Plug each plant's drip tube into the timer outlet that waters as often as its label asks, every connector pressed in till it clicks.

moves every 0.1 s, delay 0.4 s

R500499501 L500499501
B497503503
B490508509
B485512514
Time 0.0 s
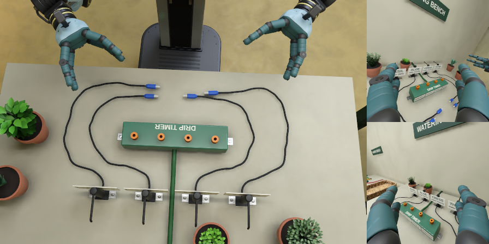C574 R450690337556507417417506445112t519434631i519566631m481566631r481434631e417743433 L556691346438507422424473559112t519566631i519434631m481434631r481566631e595735448

R503498505 L503499505 B488509511
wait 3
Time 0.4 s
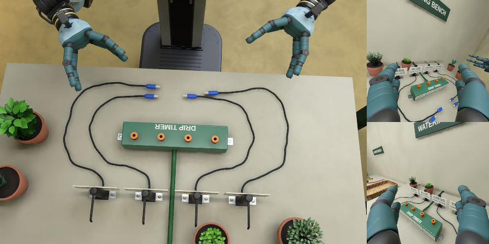C574 R456690340558508419419506442112t519434631i519566631m481566631r481434631e420743434 L562691352440507420422473557112t519566631i519434631m481434631r481566631e598735454

hold
hold
hold
hold
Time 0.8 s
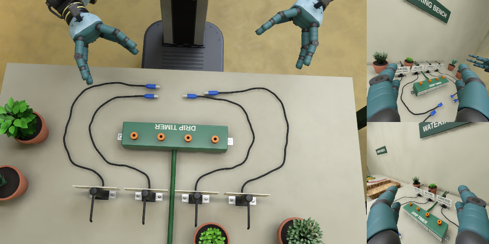C574 R457690340558508419419506442112t519434631i519566631m481566631r481434631e421743435 L562691352440507420422473556112t519566631i519434631m481434631r481566631e599735456

hold
hold
hold
hold
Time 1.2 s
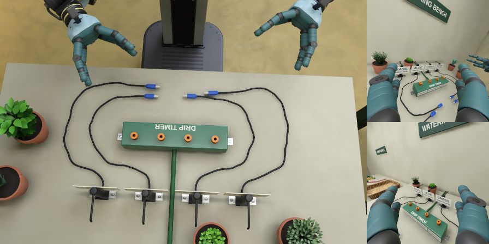C574 R457690340558508419419506442112t519434631i519566631m481566631r481434631e421743435 L563691353440507420422473556112t519566631i519434631m481434631r481566631e599735456

hold
hold
hold
hold
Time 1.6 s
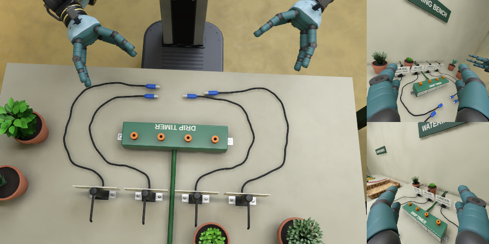C574 R457690340558508419419506442112t519434631i519566631m481566631r481434631e421743435 L563691352440507420422473556112t519566631i519434631m481434631r481566631e599735456

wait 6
R500500501500500501500t500501500i500499500m500499500r500501500 L499500501500501501500t500499500i500501500m500501500r500499500
R501500501498498505500t500512500i500488500m500488500r500512500 L495506501502503505500t500488500i500512500m500512500r500488500
R501501500496495511500 L490512501505507511500
R502502500493492519500t500511500i500489500m500489500r500511500 L483519501508511519500t500489500i500511500m500511500r500489500
R503503500491489525500t500510499i500490499m500490499r500510499 L478523501509515526500t500489500i500511500m500511500r500489500
R503504501489487528500t500511500i500489500m500490500r500511500 L475522502509516531500t500489498i500511500m500511500r500489500
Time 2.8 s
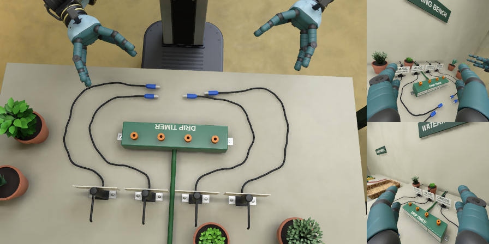C574 R457690340558508419419506442112t519435631i519565631m481565631r481435631e421743435 L563691352440507421422473557112t519565631i519434631m481434631r481566631e599736456

R503505502488486529500t500511500i500489500m500489500r500511500 L474519502509516533500t500489494i500511496m500511496r500489496
R502504503488485529500t500512500i500489500m500489500r500511500 L475514502508515534500t500487486i500511490m500511490r500489490
R502504503487485529500t500512500i500489500m500489500r500511500 L477510502507514535500t500484483i500514484m500514484r500486484
R501504504487484528500t500512500i500489500m500489500r500511500 L480507500507513536500t500487486i500515484m500515484r500485484
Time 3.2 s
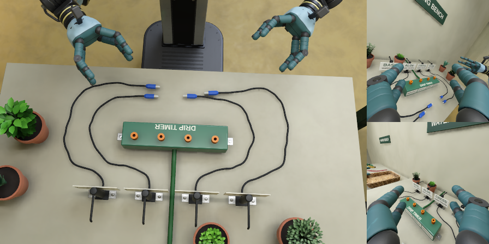C574 R458691340564516425428480434081t519452631i519549631m481549631r481451631e413739432 L556699352428496431442448563081t519548631i519450631m481450631r481550631e592740456

R501506504487484528500t500512500i500489500m500489500r500511500 L482504498507511536500t500490490i500512487m500512487r500488487
R501505505487483527500t500512500i500488500m500488500r500512500 L485503495508509536500t500492495i500509491m500509491r500491491
R500506505487482527500t500505500i500488500m500488500r500512500 L487502493508508537500t500496497i500508494m500508494r500492494
R500506506487481527500t500506500i500494500m500494500r500506500 L490502490510506537500t500497498i500504497m500504497r500496497
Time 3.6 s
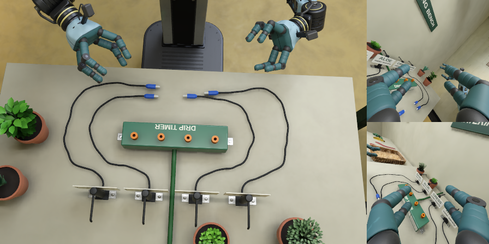C574 R459693340568527432448452429058t519464631i519539631m481539631r481461631e405732428 L548702353424474441474428565052t519532617i519464621m481464621r481536621e579745456

R499507507488481526500i500494500m500494500r500506500 L492502487511505536500t500498499
R498507507488480526500t500504499i500495498m500495498r500505498 L494504483514505535500t500499500i500501499m500501499r500499499
R498508507488480525500t500510497i500484495m500484495r500516495 L495506479516505534500t500497499i500505498m500505498r500495498
R498508507488479525500t500500499i500498500m500498500r500502500 L494508475519505533500t500500501i500501499m500501499r500499499
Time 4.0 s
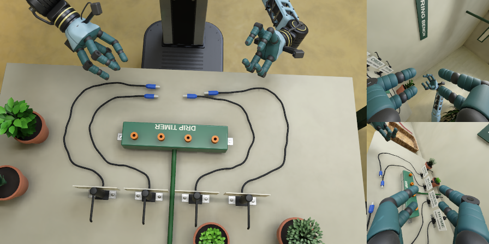C574 R460695342570539441481430431034t519476631i519526632m481526632r481474632e399726425 L544702351434448445514420559031t519523610i519476610m481476610r481524610e565747455

R498509507488479525500t500498501 L493509472521506531500t500497499i500505498m500505498r500495498e480499494
R497510507488478525500i500506502 L490511469524507528500t500500501i500500501m500500501r500500501e495500494
R496511507489478524500 L487512467526509525500e508502492
R496512507490477524500 L482512467529512521500
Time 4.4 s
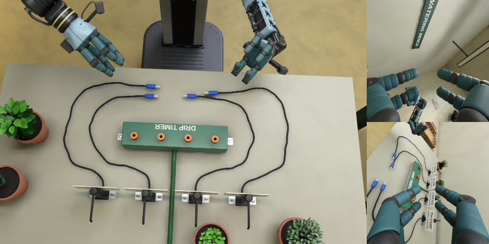C574 R459699344569554451523420444015t519484629i519515629m481515629r481485629e395720422 L542704343458434438553426542025t519521609i519479608m481479608r481521608e553747453

R495513507490477524500 L477510468531514516500t500501500
R495513507490476524500 L472507471532517511500
R494514507491476523500 L469505475532518505500
R494515507492475523500 L468505482532519500500
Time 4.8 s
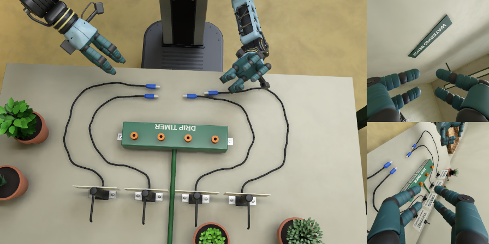C574 R457703346563567460557425465026t519479631i519521631m481521631r481480631e393715419 L537708332470443424577438515025t519520609i519479609m481479609r481521609e553747450

R493516507493475523500 L469507489532519494500
R492517506493475523500 L473512496533518488500e605413422
R491518506493475522500 L480517501533516483500
R490519506494474522500 L487521506533513479500
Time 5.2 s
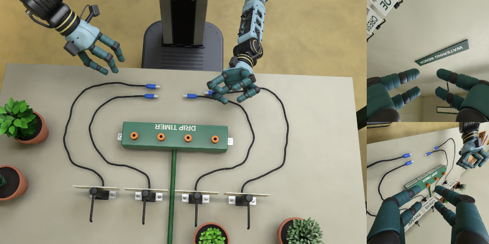C574 R455707348555577467579439488026t519479631i519521631m481521631r481480631e392711416 L527710323460465415583447483026t519521609i519479609m481479609r481521609e580745437

R489520506494474522500 L494524509532511476500
R488521505495473522500 L500528513531509474500
R488521504494473521500e495488499 L504531515530507473500
R487522504495473521500e493488501 L505533517529507473500
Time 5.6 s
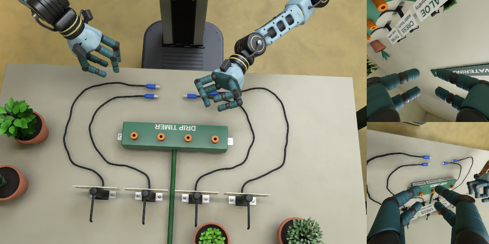C574 R452714350542587475591462518026t519479631i519521631m481521631r481480631e391708415 L516714321441500419571452448026t519521609i519479609m481479609r481521609e608718413

R486522504495473520500 L505534518529507473500
R485522503495472519500 L504535521528508473500
R484522502495471518500 L503537522528509473500
R483522501494471518500 L500537523527510473500
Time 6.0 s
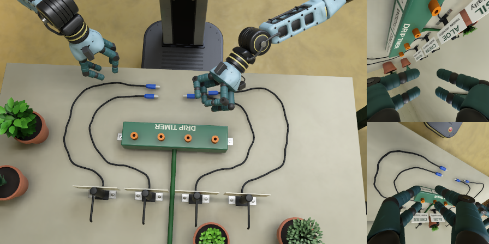C574 R448721351526594479587487548026t519479631i519521631m481521631r481480631e390705414 L515725325440543432552457427026t519521609i519479609m481479609r481521609e613696403

R482521501494471517500 L497537524526511474500
R480518501493470516500 L495536525525512474500
R479515500493470515500 L493534525524514475500
R478512500492469514500 L492533526524515474500
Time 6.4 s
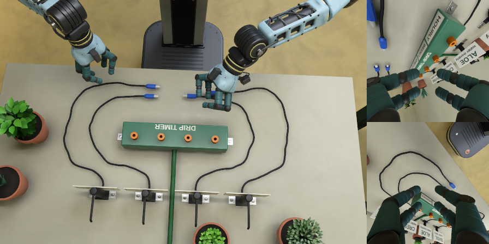C574 R442730352510597479564510576026t519479631i519521631m481521631r481480631e388704416 L517739333456580460531472409026t519521609i519479609m481479609r481521609e607691395

R478509499492470513500 L491530525522516475500
R481506499493475511500 L492523521518514479500
R486502499495482508500 L494516515513511484500
R492500500497490504500 L498508509
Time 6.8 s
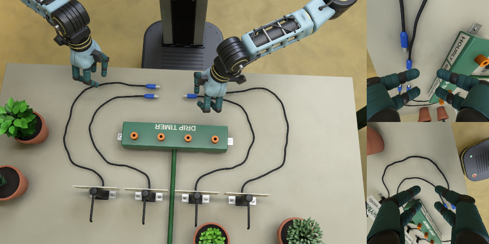C574 R435735351501596473531526591026t519479631i519521631m481521631r481480631e384701421 L516752341479597491511493401026t519521609i519479609m481479609r481521609e593691385

R497499501498495502500 L500504505
hold
L501500501500500500500
hold
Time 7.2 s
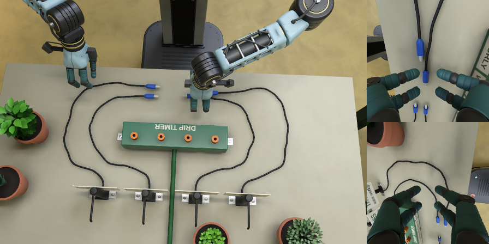C574 R429737351498594467507533594026t519479631i519521631m481521631r481480631e381698426 L514758347498600509498509400026t519521609i519479609m481479609r481521609e580692380

hold
hold
hold
R502499502 L502499502
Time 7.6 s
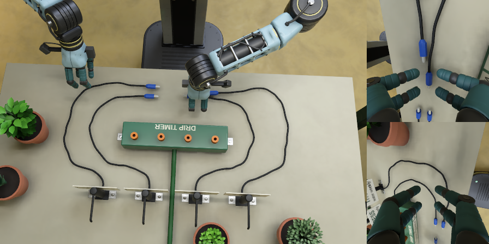C574 R429737351498594466504535594026t519479631i519521631m481521631r481480631e380698427 L514759348500599510497510401026t519521609i519479609m481479609r481521609e579692379

hold
hold
hold
R501499501 L501506500
L501513500
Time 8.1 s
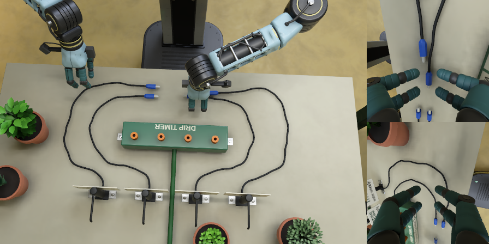C574 R429737351498594466504534594026t519479631i519521631m481521631r481480631e380698427 L514759348500599510497510401026t519521609i519479609m481479609r481521609e580692380

L501519501
L502519502
L501517502
L501514502t500495500i500505500m500505500r500495500
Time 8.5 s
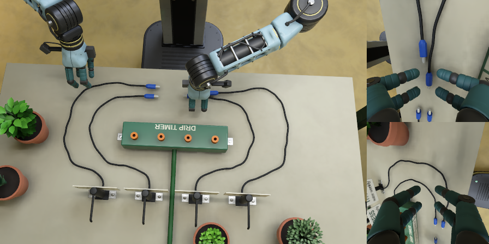C574 R429737351498594466504534594026t519479631i519521631m481521631r481480631e380698427 L514761348500599511497511401026t519521609i519479609m481479609r481521609e579693380

L501510502
L501507502t500495500i500505500m500505500r500495500
L501504501t500495500i500500499m500505500r500495500
R501499501 L501503501t500495500i500499500m500505500r500495500
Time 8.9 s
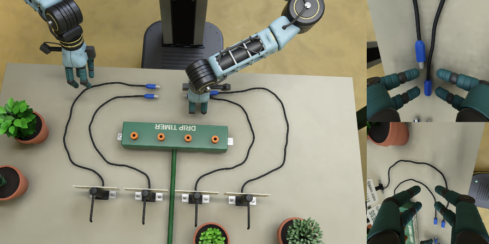C574 R429737351498594466504534594026t519479631i519521631m481521631r481480631e380698427 L514767348500599511497511401022t519519609i519481609m481481609r481519609e579696380

L501504501t500495500m500505500r500495500
Lt500495501m500500499r500501501
L501504501t500495500m500499499
Lt500495501r500502501
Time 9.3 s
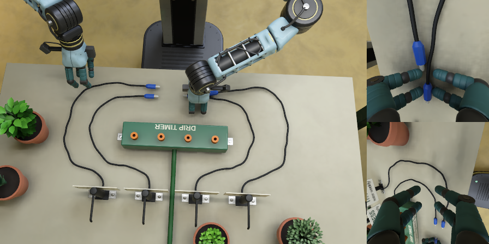C574 R429737351498594466504534594026t519479631i519521631m481521631r481480631e380698427 L514768348500599510497510401013t519513609i519483608m481485610r481514609e579696380

L501504501t500496501
Lt500496501
Lt500496501
Lt500496501
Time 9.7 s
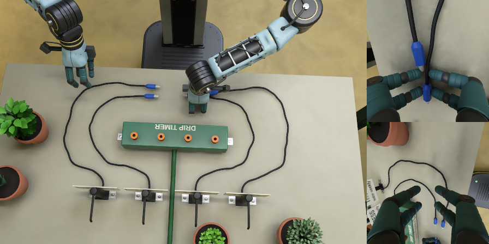C574 R429737351498594466504535594026t519479631i519521631m481521631r481480631e380698427 L514768348500599510497510401008t519507608i519483608m481484609r481513608e578697380

Lt500498499i500505498m500506497r500497499
Lt500493493i500516489m500516488r500487491
L501503502t500488487i500524479m500524479r500479482
Lt500487486i500524477m500524477r500478480
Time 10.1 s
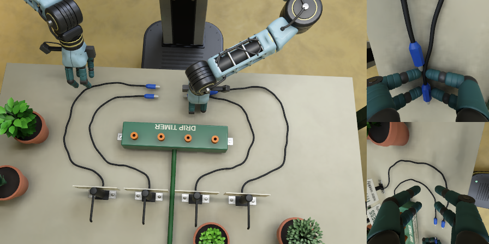C574 R429737351498594466504534594026t519479631i519521631m481521631r481480631e380698427 L514769348500599510497510401005t519503609i519482609m481483609r481513607e578697380

Li500523478r500479481
Li500522479
L501502501500499499500t500487488
L501497501
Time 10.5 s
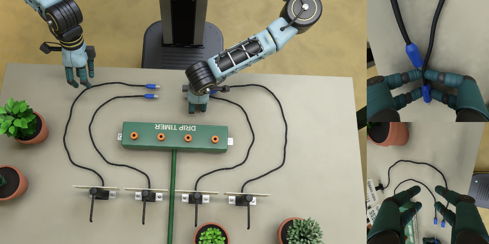C574 R429737351498594466504534594026t519479631i519521631m481521631r481480631e380698427 L514769348500599510497510401000t519502607i519485607m481486608r481511606e578697380

L501485501
L500468500498501499500
L497448498495505497500
L494436497492508495500
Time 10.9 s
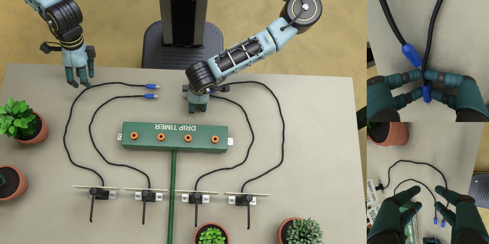C574 R429737351498594466504534594026t519479631i519521631m481521631r481480631e380698427 L514769348501599511498511401000t519502607i519485607m481486608r481511606e578697380

L490431495489512492500
L487432492487514490500e482460492
L484436489484516488500
L482441488482518487500
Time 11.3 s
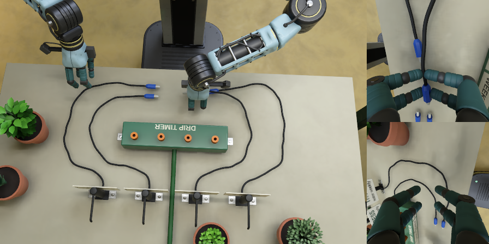C574 R429737351498594466504534594026t519479631i519521631m481521631r481480631e380698427 L513755347503600506494506400000t519502607i519485607m481486608r481511606e579691379

L480448486480520486500
L478454485480521486500
L477460484479521485500
L476465484478521485500t500489489i500521482m500521480r500481483
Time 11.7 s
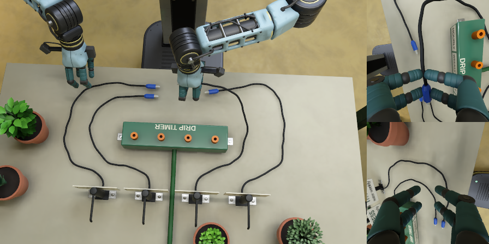C574 R429737351498594466504534594026t519479631i519521631m481521631r481480631e380698427 L508733343515598487476491403000t519502607i519485607m481486608r481511606e572678377

L476470483478522485500t500487488i500522479m500523478r500480481
L476474482477522485500
L476478482477522485500
L476482482477522485500
